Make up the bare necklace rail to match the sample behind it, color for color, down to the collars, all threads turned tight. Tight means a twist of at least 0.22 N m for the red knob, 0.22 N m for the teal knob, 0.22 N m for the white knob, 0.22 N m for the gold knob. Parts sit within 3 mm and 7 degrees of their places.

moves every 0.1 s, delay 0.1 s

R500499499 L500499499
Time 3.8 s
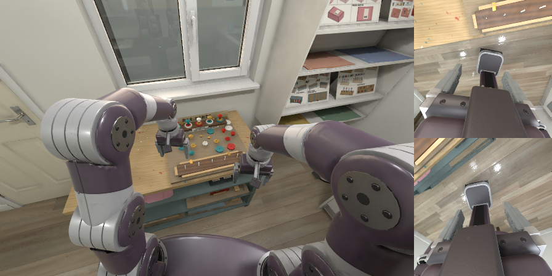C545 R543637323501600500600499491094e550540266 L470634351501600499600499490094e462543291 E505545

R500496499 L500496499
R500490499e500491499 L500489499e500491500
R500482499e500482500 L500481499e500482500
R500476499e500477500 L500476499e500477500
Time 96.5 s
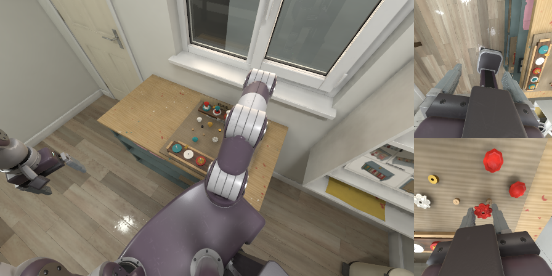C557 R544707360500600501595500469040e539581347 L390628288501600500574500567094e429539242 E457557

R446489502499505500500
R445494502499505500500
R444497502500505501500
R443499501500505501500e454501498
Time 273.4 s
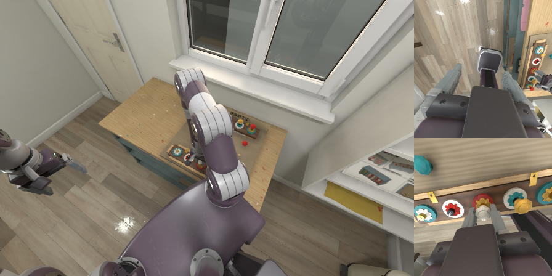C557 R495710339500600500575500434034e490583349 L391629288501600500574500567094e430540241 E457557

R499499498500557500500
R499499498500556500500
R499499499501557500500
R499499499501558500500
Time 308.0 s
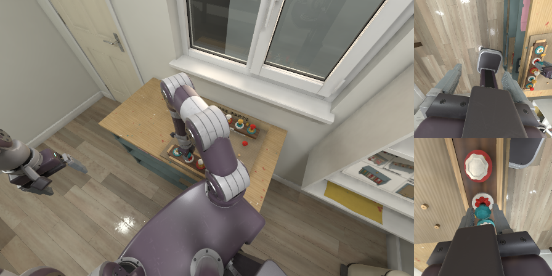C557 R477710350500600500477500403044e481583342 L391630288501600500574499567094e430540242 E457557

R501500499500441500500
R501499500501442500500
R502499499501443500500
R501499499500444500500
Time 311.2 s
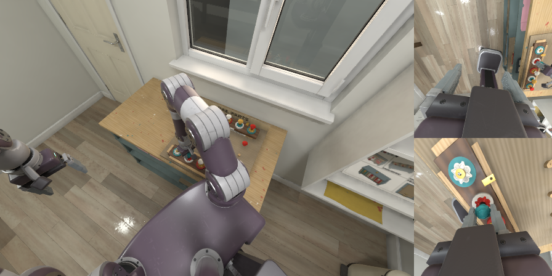C557 R477710350500600500588500548034e481584342 L391630289501600500574499567094e430540242 E457557

R499499502500558501500
R500500502500558501500
R500500501500558501500
R500499501501558501500
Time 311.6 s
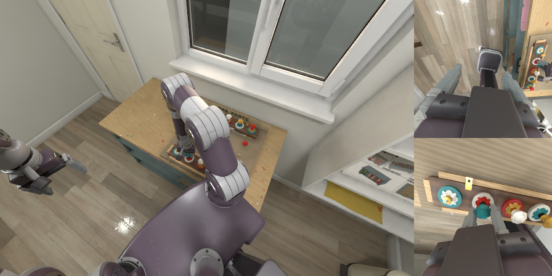C557 R477710350500600499594500467034e482584342 L391630289501600500574499567094e430540242 E457557

R501499501500558500500
R501499501500559500500
R501499500500558500500
R501500500501558500500
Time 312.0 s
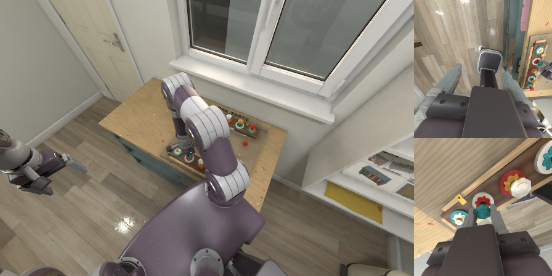C557 R477710350500600500539500408034e482583342 L391630288501600500574499567094e430540242 E457557

R501499500500559500500
R501499500500559500500
R501499499500558500500
R501499499500554501500
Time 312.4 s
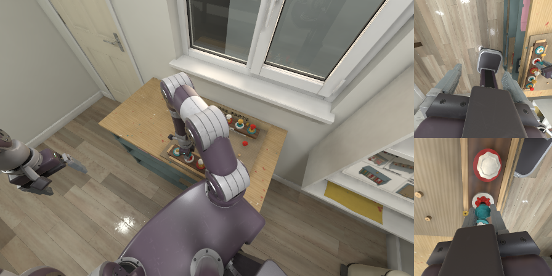C557 R477710350500600500458500409034e481583342 L391630288501600500574499567094e430540241 E457557

R501499498500535501500
hold
R501499498499502500500
hold
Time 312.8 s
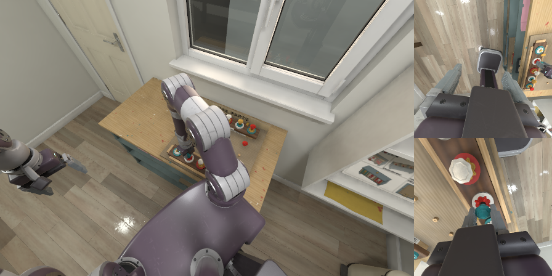C557 R477710350500600501432500427034e482584341 L391630288501600500574499567094e430540241 E457557

hold
R501499497500476500510
R501499497500453500509
R501499499501444500500
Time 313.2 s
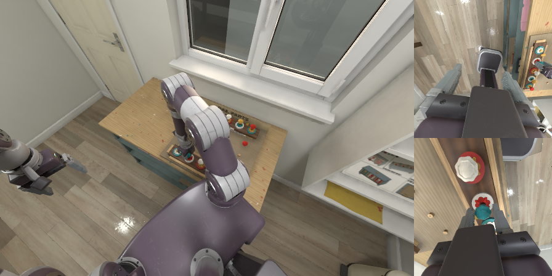C557 R477710350500600500458500409043e481583342 L391630288501600500574499567094e430540242 E457557

R501500499501442500500
R500500499500442500500
R501499499500443499500
R501499499500444500500
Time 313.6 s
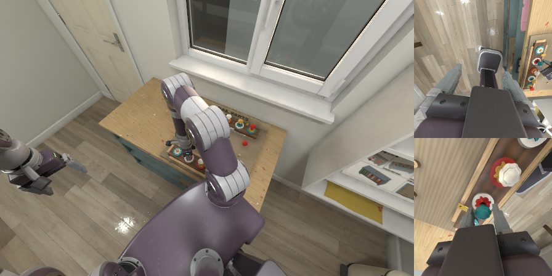C557 R477710350500600500540500408043e481583342 L391630288501600500574499567094e430540242 E457557

R501500499500443500500
R501499499501443500500
R501499499501443500500
R501499500501443499500e497500504 Le499501501
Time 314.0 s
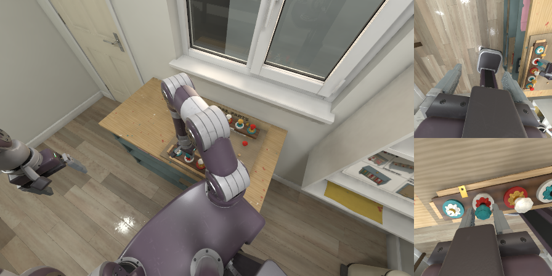C557 R477710350500600500595501469043e482584341 L391630288501600500574499567094e430540242 E457557

R501500499500444499500e494499510 Le499501501
R501500499500443500500
R501500499500443500500
R501499499500443500500
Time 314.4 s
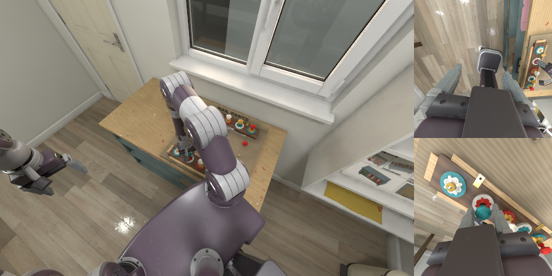C557 R477711350499600500587501549043e481584343 L391630288501600500574499567094e430540241 E457557

R501498499500443499500
R501499500501443499500
R500499500501444500500
R500499500500444500500
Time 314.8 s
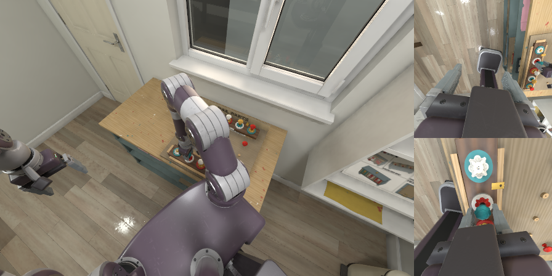C557 R477711350499600500521500598043e482584342 L391630288501600500574499567094e430540242 E457557

R501499500500444499500
R501499500501443499500
R500499499501443500500
R500499499500444500500
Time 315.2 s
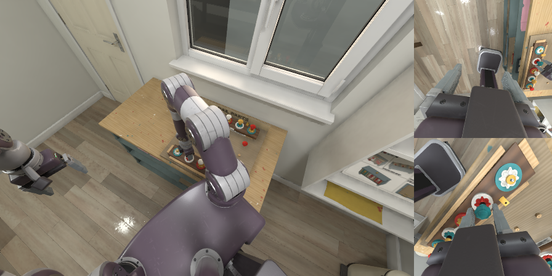C557 R477711350500600500442500581043e482584341 L391630288501600500574499567094e430540242 E457557

R501499499500452499487
R501499500500490500500
R500499499500532500500
R500499499500553500500
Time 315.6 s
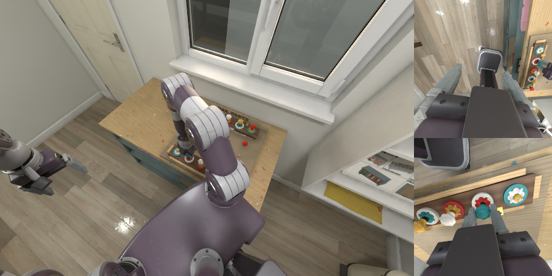C557 R477711350500600500427500569034e481584342 L391630288501600500574499567094e430540242 E457557

R500499499501558501494
R500499499500558501500
R500499499500558501500
R499499499500557500500
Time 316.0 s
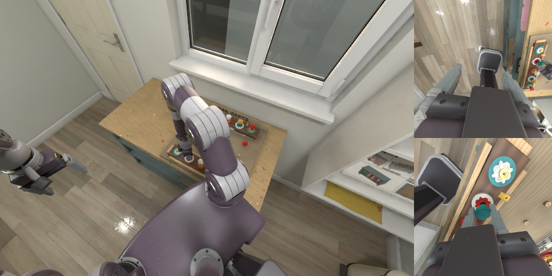C557 R477711350500600500503500600034e481584342 L391630288501600500574499567094e430540242 E457557

R499499500500558501500
R499499500500557501500
R499499500500557501500e502501498
R499499500500557501500
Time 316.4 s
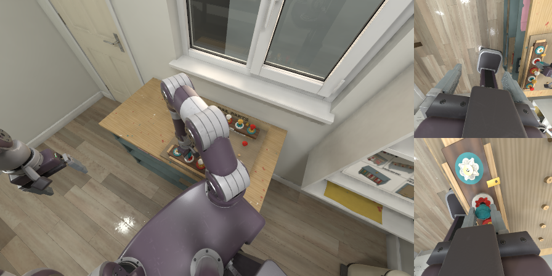C557 R477711350501600500576500565034e481584342 L391630289501600500574499567094e430540242 E457557

R499499500500557501500
R499499500501557501500
R499499500500557501500
R499499500500557501500
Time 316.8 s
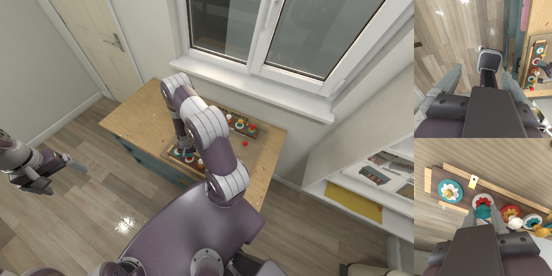C557 R477711350500600500599500486034e482584342 L391630288501600500574499567094e430540242 E457557

R500499500500557501500
R500499500500557501500
R500499500500557501500
R500499500500557501500
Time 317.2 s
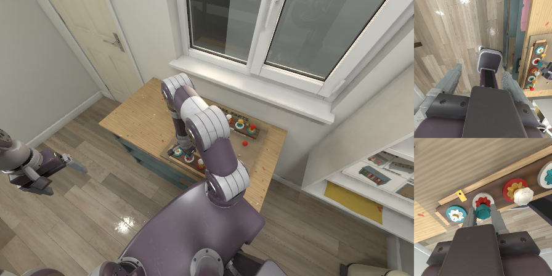C557 R477711350500600500557500418034e482584341 L391630288501600500574499567094e430540242 E457557

R500499500500557501500
R500499500500557500500
R500499500499557500500
R500499499499557501500
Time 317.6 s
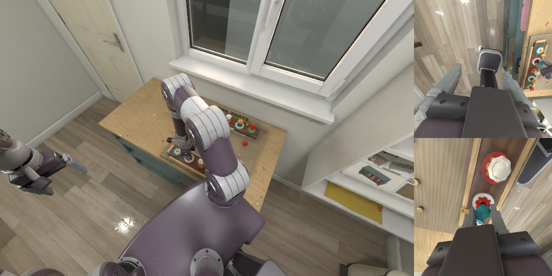C557 R477711350500600500476500403034e481584342 L391630288501600500574499567094e430540242 E457557

R500499499500552501500
R500499499500534501500
R500499499499512500500
hold
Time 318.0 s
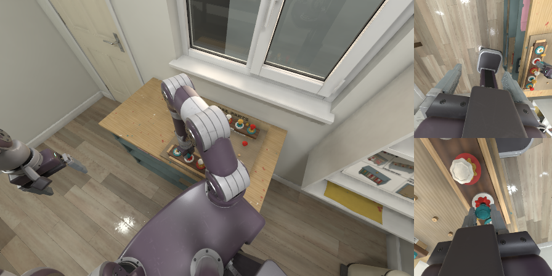C557 R477711350500600501432501427034e481584342 L391630288501600500574499567094e430540242 E457557

hold
hold
R499499499500477501510
R500499498501453501509
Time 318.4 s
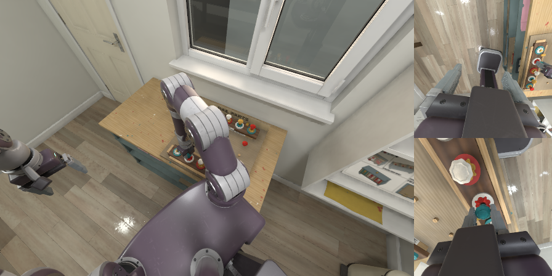C557 R477711350500600500441500419044e481584342 L391630288501600500574499567094e430540242 E457557

R501499499501443500500
R501499499501443500500
R501500499500442500500
R501500499500444499500
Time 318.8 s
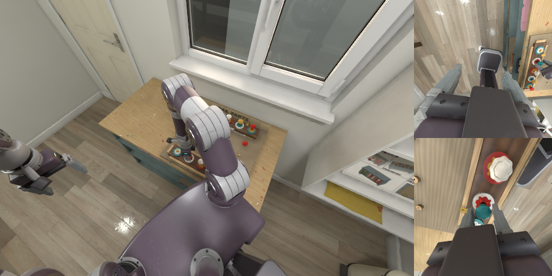C557 R477711350500600501511501401043e482584341 L391630288501600500574499567094e430540242 E457557

R501499499501444499500
R501499499500444500500
R501499499500443500500
R501499499500444500500
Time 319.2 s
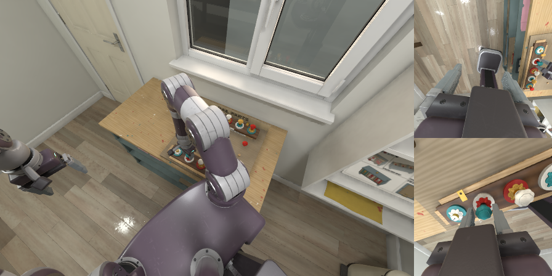C557 R477711350500600500586500450043e482584342 L391630288501600500574499567094e430540242 E457557

R501499499501444500500
R501500499501444499500
R501500499501442499500
R501500499500444499500
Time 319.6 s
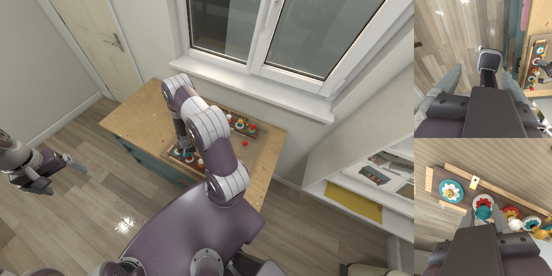C557 R477711350500600501598500520043e482584341 L391630288501600500574499567094e430540242 E457557

R501499499500443499500
R501499499500443499500
R501499500500443500500
R501499500500444500500
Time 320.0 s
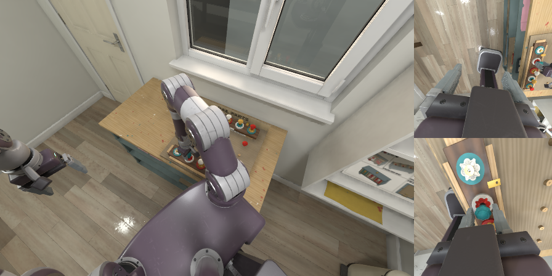C557 R477711350500600500542500591043e481584342 L391630288501600500574499567094e430540242 E457557

R501499500501443500500
R500499500501443499500
R500499500501444499500
R500499500500443499500
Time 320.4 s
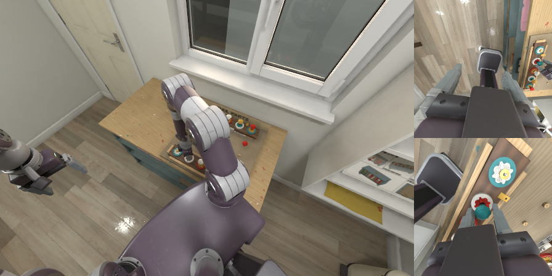C557 R477711350500600500460500591043e482584341 L391630288501600500574499567094e430540242 E457557

R501499500500444500500
R501499500500451500487
R500499500501490500500
R500499498500532500500
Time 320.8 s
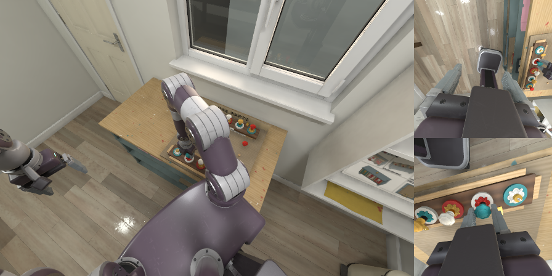C557 R477711350500600500417500555034e482584342 L391630288501600500574499567094e430540242 E457557

R500499498500554501500
R500499499500558501500
R499499499500559501494
R499499499500559501500
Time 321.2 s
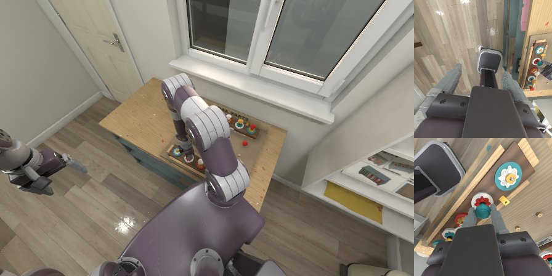C557 R477711350500600500481500598034e482584342 L391630289501600500574499567094e430540242 E457557

R499499500500559501500
R498499500500559501500
R498499500500558501500
R498499501501558501500
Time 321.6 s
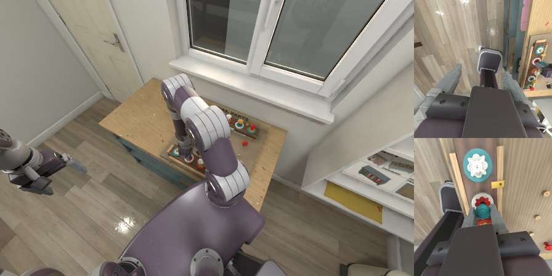C557 R477711350501600500552500585034e481584342 L391630289501600500574499567094e430540242 E457557

R498499501501559501500
R499499502501558501500
R499499502501558501500
R499499502501558501500
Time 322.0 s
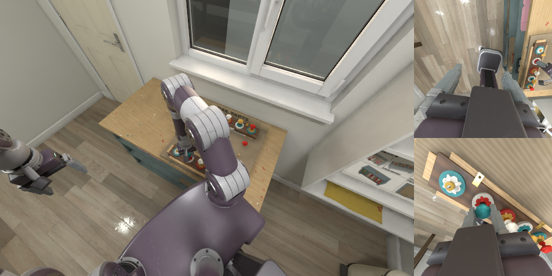C557 R477711350500600500600500509034e481584342 L391630289501600500574499567094e430540242 E457557

R499499502501559501500
R500499502500559501500
R500499502500558501500
R501499502500558501500
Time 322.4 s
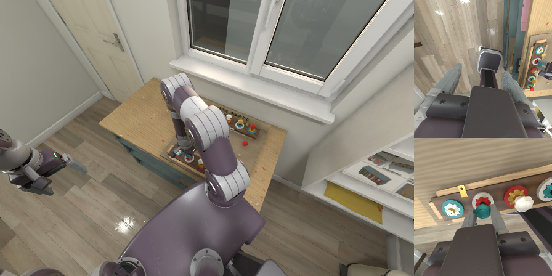C557 R477711350500600500580500440034e481584342 L391630288501600500574499567094e430540242 E457557

R501499501500558501500
R501499501500558500500
R501499501500559500500
R501499500500558500500
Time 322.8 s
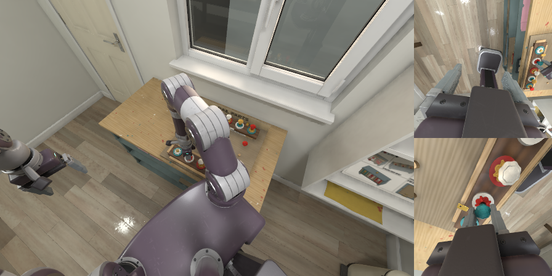C557 R477711350500600500499500400034e482584342 L391630288501600500574499567094e430540242 E457557

R501499499500559500500
R501499499500555500500
R501499498500534500500
hold
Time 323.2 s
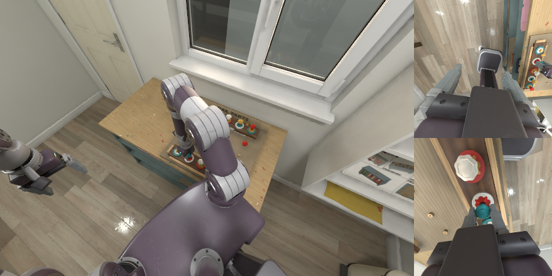C557 R477711350500600501433501426034e481584341 L391630288501600500574499567094e430540241 E457557

hold
hold
R501499498500476500510
R501499497500453500509
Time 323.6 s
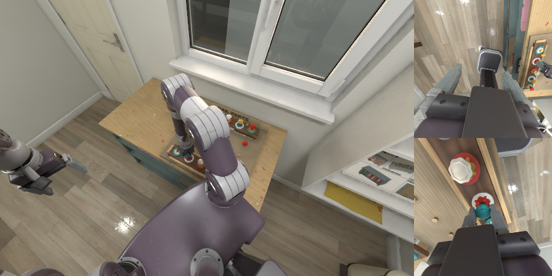C557 R477711350500600501441501420042e481584341 L391630288501600500574499567094e430540241 E457557

R501499498500443500500
R501499499500443500500
R501500499501443500500
R501500499501442500500
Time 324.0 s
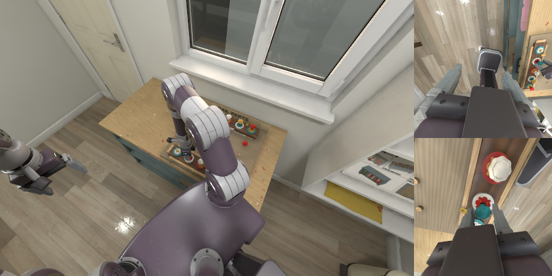C557 R477711350499600500520500402043e482584341 L391630288501600500574499567094e430540242 E457557

R501499499501443499500
R501499499500443499500
R500499499500444500500
R501500499500444500500
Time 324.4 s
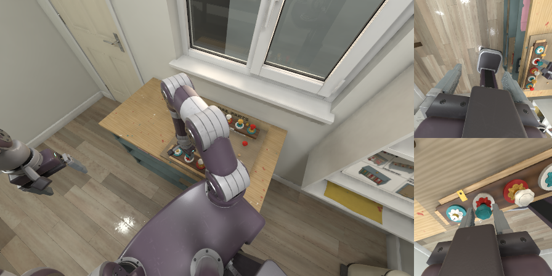C557 R477711350500600500587500450043e482584342 L391630288501600500574499567094e430540242 E457557

R502499499501444500500
R501499499501444500500
R501499499500444499500e496500505 Le500501501
R501500499500444499500
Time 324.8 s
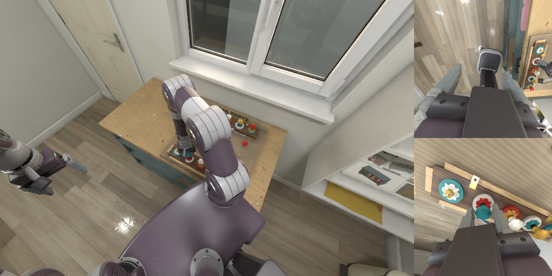C557 R477711350500600500595500530043e482584342 L391630288501600500574499567094e430540242 E457557

R501500499500443500500
R501499500501443500500
R501499499500443499500
R501499499500443499500
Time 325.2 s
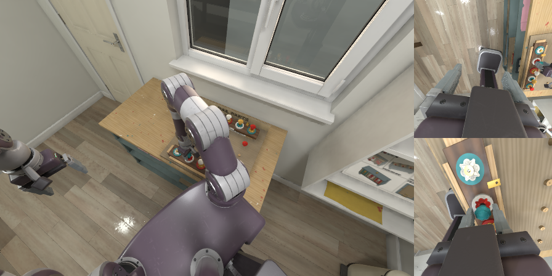C557 R477711350500600500541500591043e481584342 L391630288501600500574499567094e430540242 E457557

R501499500500443500500
R500499501501443500500
R500499500501444499500
R500499500501444499500
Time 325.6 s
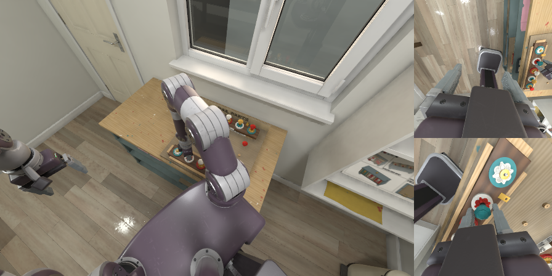C557 R477711350500600500460500591043e482584341 L391630288501600500574499567094e430540242 E457557

R501499499500444500500
R501499500500451500486
R501499499500489500500
R500499499500532500500
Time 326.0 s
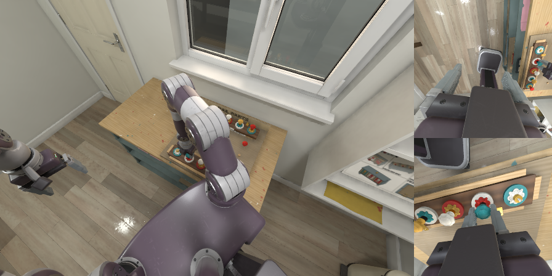C557 R477711350499600500417500556034e482584342 L391630288501600500574499567094e430540242 E457557

R500499499500554500500
R500499499500558500494
R500499499500559501500
R499499499500559501500
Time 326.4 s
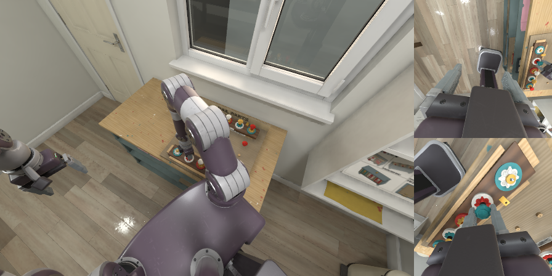C557 R477711350500600500481500598034e481584342 L391630289501600500574499567094e430540242 E457557

R499499499500559501500
R499499500500558501500
R499499500500557501500
R499499500500558501500e501500499
